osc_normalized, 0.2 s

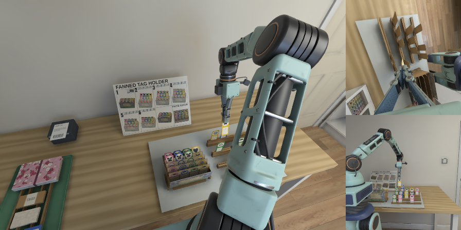R 450 -263 225, -34 -1 -94, -94 0 34, 0. Base. Head -15 45. Camera -2 114 783, 68 -18 -71, -26 -97 0

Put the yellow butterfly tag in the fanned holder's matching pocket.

[-0.008, 0.298, -0.021, 0.004, 0.125, -0.013, 1.00, 0.000, 0.000, 0.000, 0.000, 0.000]
